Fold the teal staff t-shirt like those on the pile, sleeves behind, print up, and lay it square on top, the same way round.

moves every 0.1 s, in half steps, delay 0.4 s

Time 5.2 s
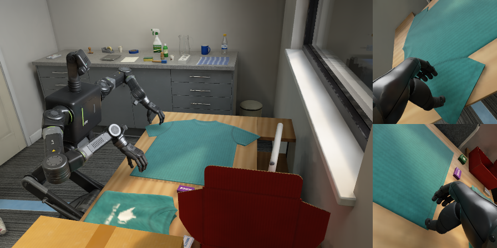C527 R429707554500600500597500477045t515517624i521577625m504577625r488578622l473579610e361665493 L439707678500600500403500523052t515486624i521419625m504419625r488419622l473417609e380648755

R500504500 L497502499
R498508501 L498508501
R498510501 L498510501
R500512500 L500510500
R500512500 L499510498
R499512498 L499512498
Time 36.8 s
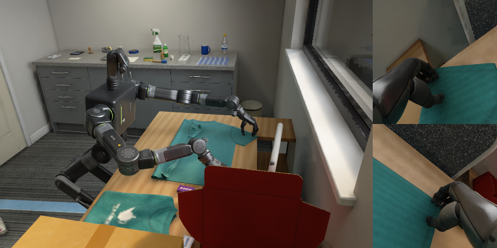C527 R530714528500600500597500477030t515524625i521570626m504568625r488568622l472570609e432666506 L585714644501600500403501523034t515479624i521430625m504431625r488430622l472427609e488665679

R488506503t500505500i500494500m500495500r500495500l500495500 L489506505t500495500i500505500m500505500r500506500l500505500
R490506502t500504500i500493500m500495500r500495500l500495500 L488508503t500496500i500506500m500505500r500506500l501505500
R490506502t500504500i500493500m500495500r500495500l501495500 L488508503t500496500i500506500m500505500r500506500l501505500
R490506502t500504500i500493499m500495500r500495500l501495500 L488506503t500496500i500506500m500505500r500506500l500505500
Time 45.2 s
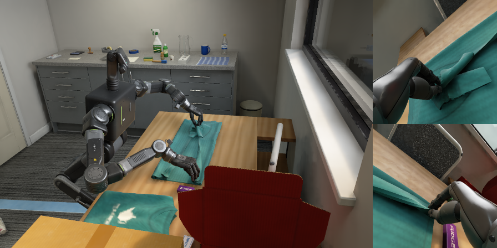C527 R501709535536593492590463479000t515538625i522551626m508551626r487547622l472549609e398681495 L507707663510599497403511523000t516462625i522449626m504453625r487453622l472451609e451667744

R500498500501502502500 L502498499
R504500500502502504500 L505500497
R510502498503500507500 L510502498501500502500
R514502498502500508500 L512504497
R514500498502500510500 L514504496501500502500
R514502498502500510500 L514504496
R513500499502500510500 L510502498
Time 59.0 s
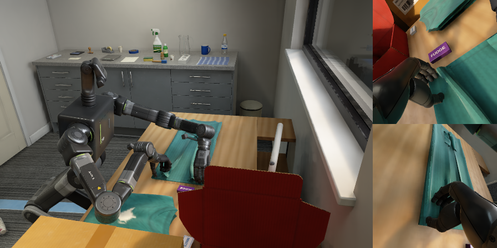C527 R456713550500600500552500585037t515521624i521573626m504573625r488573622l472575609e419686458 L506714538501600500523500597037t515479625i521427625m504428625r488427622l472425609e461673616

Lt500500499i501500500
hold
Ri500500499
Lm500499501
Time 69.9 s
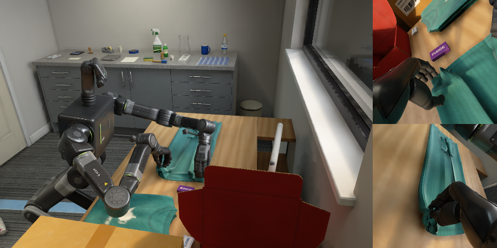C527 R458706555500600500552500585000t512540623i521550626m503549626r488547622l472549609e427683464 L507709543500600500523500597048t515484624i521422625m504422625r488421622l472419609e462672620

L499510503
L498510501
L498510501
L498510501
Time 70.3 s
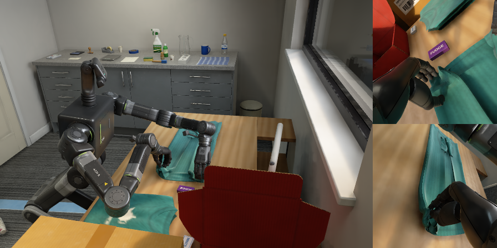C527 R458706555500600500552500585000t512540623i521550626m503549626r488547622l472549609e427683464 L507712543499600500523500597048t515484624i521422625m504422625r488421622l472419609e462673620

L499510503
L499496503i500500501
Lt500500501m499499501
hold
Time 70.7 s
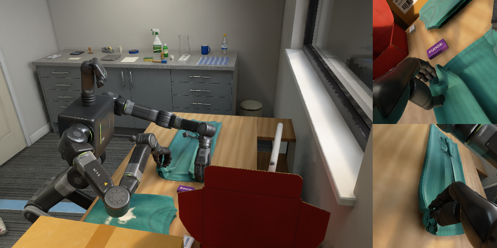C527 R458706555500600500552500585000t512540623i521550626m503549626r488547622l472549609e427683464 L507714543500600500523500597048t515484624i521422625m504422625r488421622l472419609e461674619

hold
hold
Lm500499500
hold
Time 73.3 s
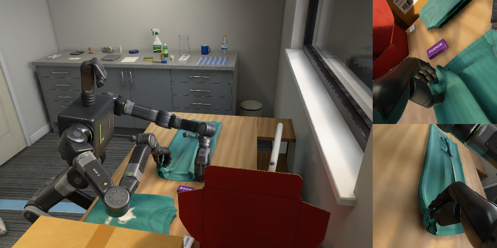C527 R458706555500600500552500585000t512540623i521550626m503549626r488547622l472549609e427683464 L507714543500600500523500597039t515481625i521427626m504427625r488427622l472423609e461674620

L500504509t500493499m500505500r500506500l500505500
L500504509i500505500m500505500r500506500l500505500
L500504509t500495500i500505500m500505500r500506500l500506500
L500504509t500495500i500506500m500505500r500506500l500506500
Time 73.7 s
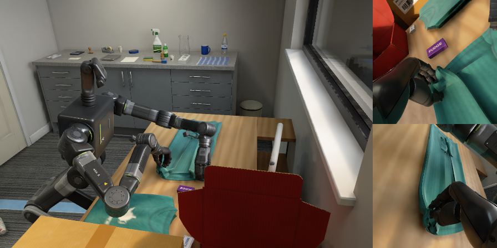C527 R458706555500600500552500585000t512540623i521550626m503549626r488547622l472549609e427683464 L507714544500600500523500597027t515476625i521434626m504433625r488434622l472428609e461674620

L500504509t500495500i500507500m500505500r500506500l500506500
L501504511t500494500i500507500m500505500r500506500l500506500
Lt500493500i500508499m500505500r500506500l500506500
L502504508t500493500i500509499m500505500r500506500l501506500
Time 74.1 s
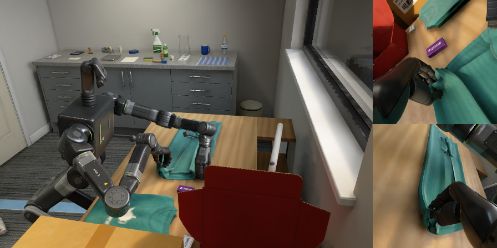C527 R458706555500600500552500585000t512540623i521550626m503549626r488547622l472549609e427683464 L507714545500600500523500597017t515471625i521439626m504439625r488441622l472436610e461674621

L502504508t500492499m500506499r500506499l501506500
Lt500496499i499503499m500506500l500506500
Lm500506500l500505499
Lt500493498i499504499m500502499
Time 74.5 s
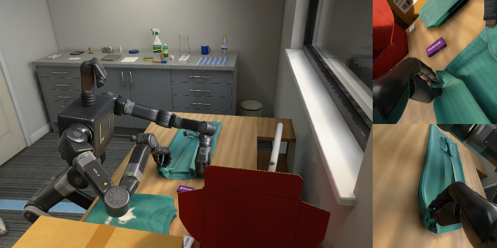C527 R458706555500600500552500585000t512540623i521550626m503549626r488547622l472549609e427683464 L507713546500600500523500597008t515467625i522445627m504444626r488448622l472443610e461674622

Lt502476493i499512496m500505497
Lt504462484i498520492m501508495
Lt506454475i498525487m501512493
L499504503
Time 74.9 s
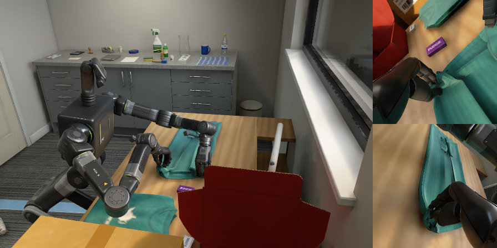C527 R458706555500600500552500585000t512540623i521550626m503549626r488547622l472549609e427683464 L508713547500600500523500597006t514468626i521446626m504448627r487453622l472450609e461674622

Lt506456476
hold
L499504503
Lt506456476i498526487m501513493
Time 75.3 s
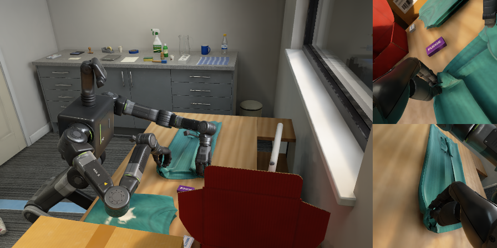C527 R458706555500600500552500585000t512540623i521550626m503549626r488547622l472549609e427683464 L508713547500600500523500597002t515464625i522447626m504447626r487451622l472451609e461674622

hold
L499502503
R499494503 L500498504
R499488507 L501490506
R500484509 L502480510
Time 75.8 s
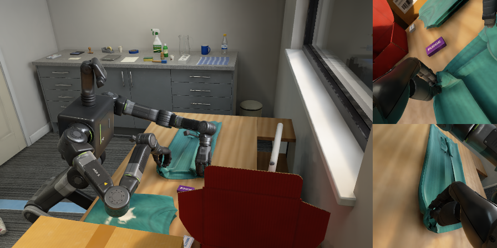C527 R458706556500600500552500585000t512540623i521550626m503549626r488547622l472549609e427683464 L508713547500600500523500597002t515464625i521447626m506447626r487451622l472451609e461674622

R501480511 L502472510
R501478511 L503466512
R500476513 L503464512499500498500
R500476513 L504462514
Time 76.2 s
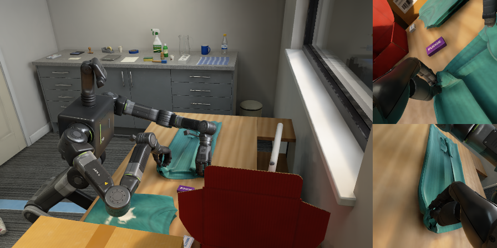C527 R458704556500600500552500585000t512540623i521550626m503549626r488547622l472549609e428683464 L508712547499600500523500597002t515464625i521446626m506447626r487451622l472451609e462673622

R500474513 L502460514
R501472513500498500500 L502458514
R502474514 L502458514
R501474513 L500462515
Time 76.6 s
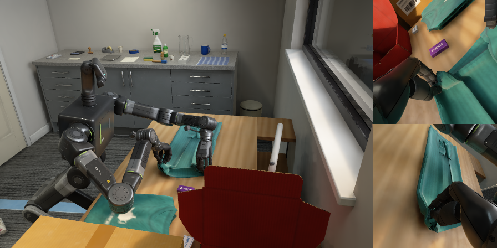C527 R459700558500600500552500585000t512540623i521550626m503549626r488547622l472549609e431681467 L509706550500600500523500597002t515463625i521446626m506447626r487451622l472451609e463671624

R500476513 L500464515
R501478511 L500466515
R501480511500498500500 L501468513
R500482509 L501476511
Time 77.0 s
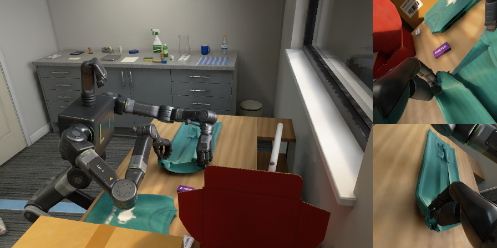C527 R459696561500600500551500586000t512540623i521550626m503549626r488547622l472549609e434679469 L510699552500600500523500597002t515463625i521446626m506447626r487451622l472451609e463668626

R500486509 L499480507
L498488505
hold
hold
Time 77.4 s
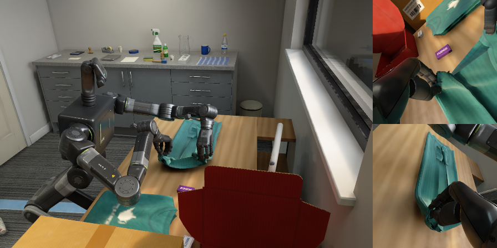C527 R460692562500600500550500586000t512540623i521550626m503549626r488547622l472549609e437677471 L510693554500600500523500597002t515463625i521446626m506447626r487451622l472451609e464665627

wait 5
R499488507 L499492507
R503478516500498500500 L501484513498500501500
R505468526 L504474522
R506462532500496500500 L504470527496500500500
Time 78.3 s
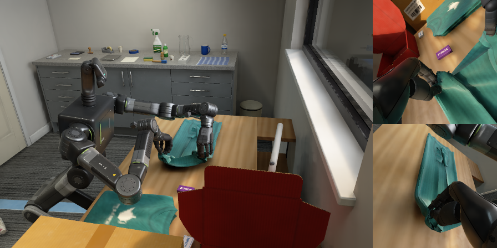C527 R460691563500600500550500586000t512540623i521550626m503549626r488547622l472549609e437676472 L510692555500600500523500597002t515463625i521446626m506447626r487451622l472451609e464665627

R506456537 L504464533496500500500
R506452541499496498500 L505462535494500501500
R507452543 L507460534495500503500
R508452542 L506462532495500503500
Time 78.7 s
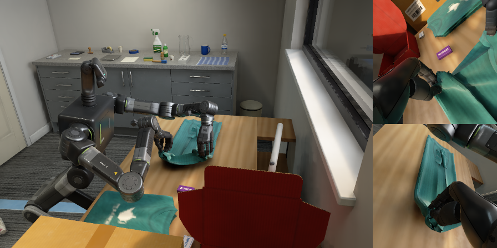C527 R461688566500600500550500587000t512540623i521550626m503549626r488547622l472549609e441673476 L511689557500600499523501597002t515463625i521446626m506447626r487451622l472451609e464663629

R507454539500498500500 L505462531496500502500
R505456535500496500500 L504466529496500502500e501480517
R504464529 L503472525496500502500
R504472522 L502478519
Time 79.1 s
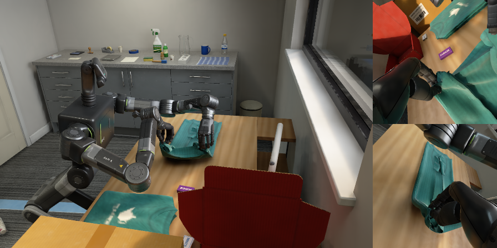C527 R462679574500600500548500588000t512540623i521550626m503549626r488547622l472549609e447667485 L512683564499600495523505597002t515463625i521446626m506447626r487451622l472451609e465661633

R501482513 L500486509
hold
hold
hold
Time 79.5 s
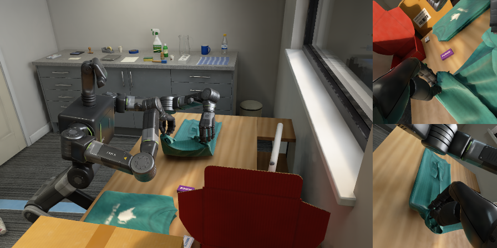C527 R464672580500600500546500589000t512540623i521550626m503549626r488547622l472549609e451661491 L513677569498600493523508597002t515463625i521446627m506447626r487451622l472451609e465658636

hold
hold
hold
R498498496 L497496497
hold
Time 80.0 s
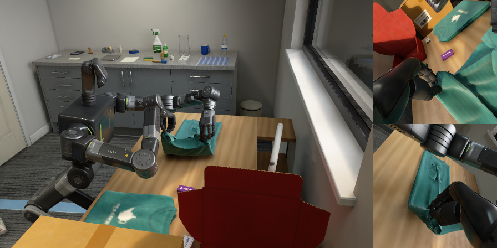C527 R464670581500600500546500589000t512540623i521550626m503549626r488547622l472549609e451661492 L514676570498600493523508597002t515463625i521446627m506447626r487451622l472451609e465658636

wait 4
B500501500
B501506500
L498498501 B502515500
L500498504497500499500 B504526500
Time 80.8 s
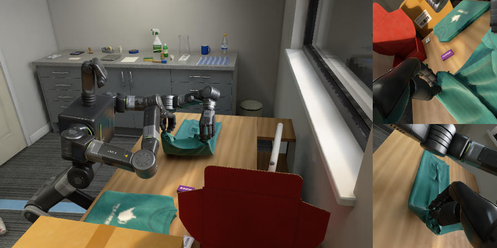C527 R464670581500600500546500589000t512540623i521550626m503549626r488547622l472549609e451661491 L514676569498600493523508597002t515463625i521446627m506447626r487451622l472451609e465658636

R500500509 L500500509 B505537501
Li497527487 B506547501
B507555501
B508560501
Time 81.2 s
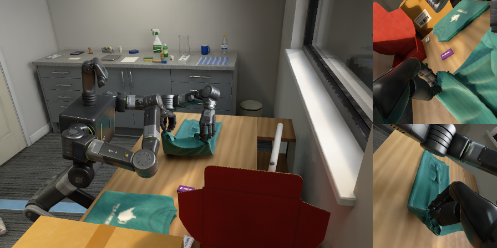C527 R465670585500600500546500589000t512540623i521550626m503549626r488547622l472549609e452661497 L515676573498600493523507597002t515463625i521446627m506447626r487451622l472451609e466658641

B509564501
B509567501
B509569501
B509568502
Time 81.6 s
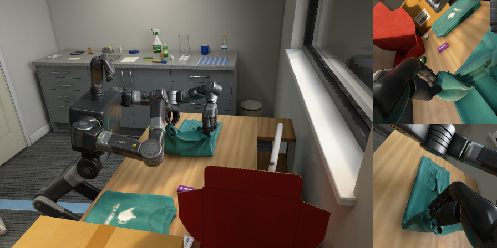C527 R470671607500600500546500589000t512540623i521550626m503549626r488547622l472549609e457661518 L520676596498600492523509597002t515463625i522446627m506447626r487451622l472451609e471658663

B509567501
B508561501
B507555501
B506547501
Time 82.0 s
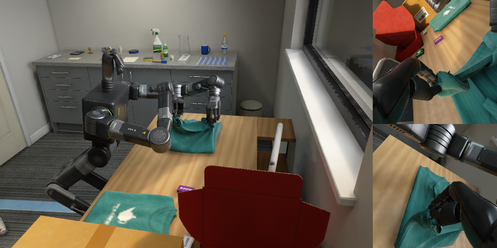C527 R476671635500600500546500589000t512540623i521550626m503549626r488547622l472549609e464661546 L526676624498600492522508597002t515463625i522446627m506447626r487451622l472451609e477658690

B505540501
B504529500
B503519500
L497496495
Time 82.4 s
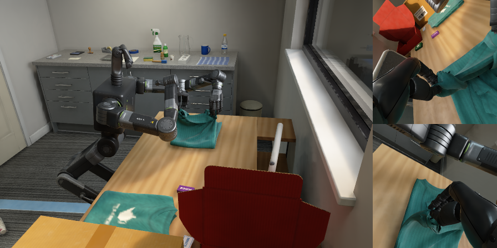C527 R481671656500600499545500589000t512540623i521550626m503549626r488547622l472549609e468661564 L531676645498600491522509597002t515463625i522446627m506447626r487451622l472451609e481658708

hold
hold
hold
hold
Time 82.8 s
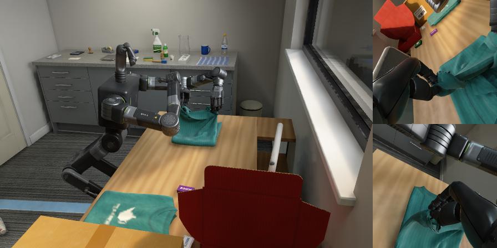C527 R484671667500600499545501589000t512540623i521550626m503549626r488547622l472549609e471661577 L533676656498600491522509597002t515463625i522446627m506447626r487451622l472451609e484658722

hold
hold
hold
hold
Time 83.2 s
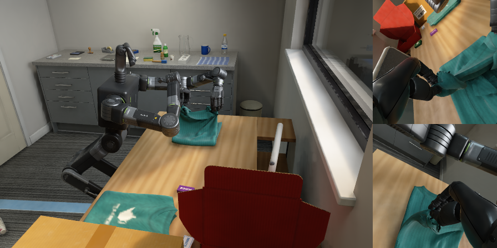C527 R483671666500600500545500589000t512540623i521550626m503549626r488547622l472549609e471661577 L533676655498600492522508597002t515463625i522446627m506447626r487451622l472451609e483658721

hold
R499506507 L500504504498500501500
R502512514498498501500 L501510511496500502500
R505522524498496501500e503496512 L504518518494500501500
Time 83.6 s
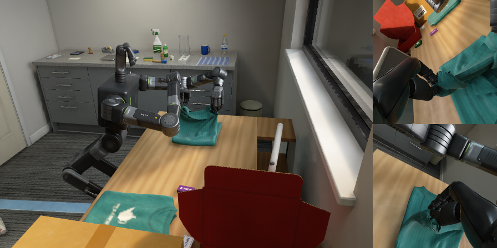C527 R483671667500600500545500589000t512540623i521550626m503549626r488547622l472549609e471661577 L533676655498600492522509597002t515463625i522446627m506447626r487451622l472451609e483658722

R506526528496496502500e504484509 L504522522494500501500
R506532532496494502500e506476508 L505526524492502502500
R506536532496494502500e506480513 L505530524492502502500
R507542534496494502500e507494519 L505536526490500502500
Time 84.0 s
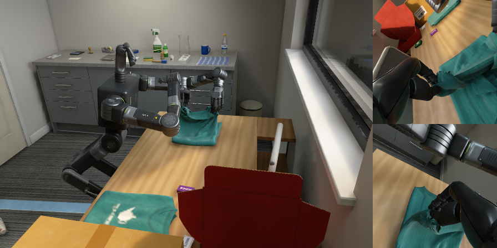C527 R484672668500600499545501589000t512540623i521550626m503549626r488547622l472549609e471661578 L533677656498599490522510597002t515463625i522446627m506447626r487451622l472451609e483659722

R509544533496496502500 L505536526490500502500
R506550532495496503500 L505540524490500502500
R505552531495496503500 L506540522490500502500
R504552527495496503500 L505542520490500502500
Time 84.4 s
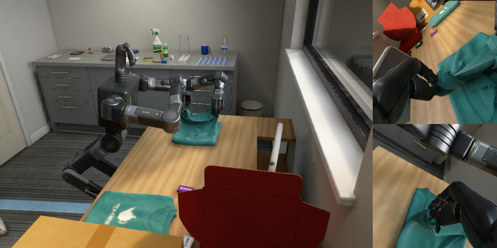C527 R486680675498600496541504591000t512540623i521550626m503549626r488547622l472549609e473657581 L535684661497599484523516596002t515463625i522446627m506447626r487451622l472451609e482664726

R505552524494496501500 L504542518492500502500
R503552521492498502500 L503540516492500502500
R505550520493498503500 L502540514492500502500
R503544516495498503500 L501536511
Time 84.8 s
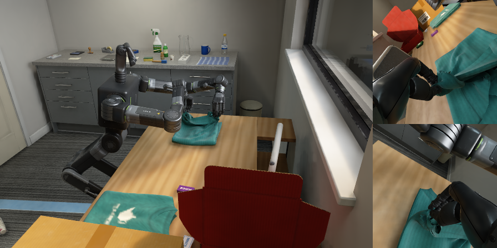C527 R487690681496600492538509592000t512540623i521550626m503549626r488547622l472549609e473661587 L536692666495597477522523595002t515463625i522446627m506447626r487451622l472451609e480669729

R501540513495498503500 L502534508495500503500
R500534509494498501500 L501526506496500502500
R501526506 L500520504496500502500
R499516503
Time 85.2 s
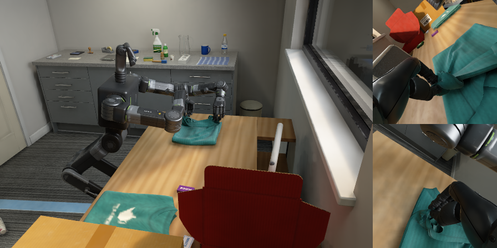C527 R488699684495599488537513592000t512540623i521550626m503549626r488547622l472549609e473663591 L537699668494596473522528593002t515463625i522446627m506447626r487451622l472451609e479673729

R498504501500500500500 L497504499
hold
hold
hold
